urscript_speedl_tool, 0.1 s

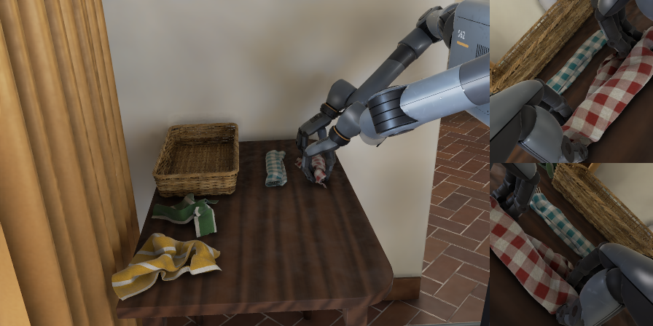R 195 629 1502, -1 100 0, -98 -1 -19, 18, tips 17 24 124, 25 58 125, 6 59 125, -14 62 121. L 192 630 1340, -1 100 0, 95 1 -31, 21, tips 17 -23 124, 25 -62 126, 6 -59 125, -13 -53 121. Base. Camera 648, -2 40 92, 100 4 0

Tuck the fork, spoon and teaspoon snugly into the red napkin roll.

speedl(in_tool([0.000, 0.000, 0.000, 0.00, 0.00, 0.00]), a=5) # right
rq_move(240) # right
set_thumb([-0.001, 0.010, 0.003]) # right
set_index([-0.001, -0.010, 0.004]) # right
set_middle([0.000, -0.014, 0.000]) # right
set_ring([0.001, -0.012, 0.000]) # right
speedl(in_tool([0.000, 0.000, 0.000, 0.00, 0.00, 0.00]), a=5) # left
rq_move(237) # left
set_thumb([0.000, 0.000, 0.000]) # left
set_index([0.000, 0.000, 0.000]) # left
set_middle([0.000, 0.000, 0.000]) # left
set_ring([0.000, 0.000, 0.000]) # left
set_base([0.000, 0.000, 0.00])
